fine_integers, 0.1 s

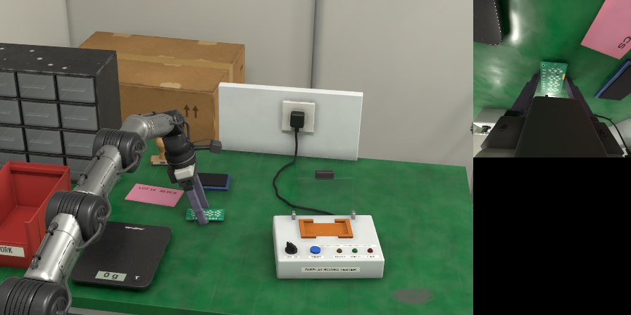R 649 -125 14, 4 -30 -95, 99 13 0, 55. Camera -858 -457 1016, 86 14 -49, 17 -99 0
64907,-12506,1441,19102,21813,-2929,5490

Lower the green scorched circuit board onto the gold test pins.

64913,-12526,1446,19095,21817,-2925,5490
